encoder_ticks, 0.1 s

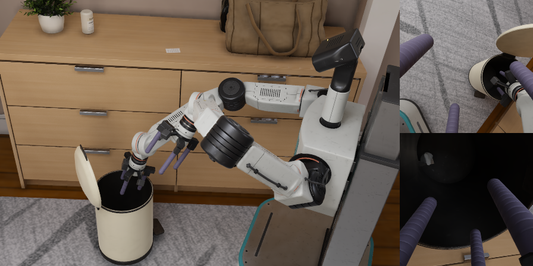R joints 87 -1 62 51 -70 -61 75, 761 80 367, 28 10 -96, 3 99 11, 80. L joints 145 33 48 123 -56 -99 3, 549 217 690, 38 43 -82, 92 -26 29, 116. Torso joints 325. Camera 43 1346 1810, 25 -74 -62, -93 -36 6
3034,2031,2755,2634,1257,1356,2906,80,3695,2429,2589,3451,1412,927,2085,116,325

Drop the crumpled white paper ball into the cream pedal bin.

3069,2050,2749,2684,1267,1348,2930,80,3695,2429,2589,3452,1412,927,2085,116,325
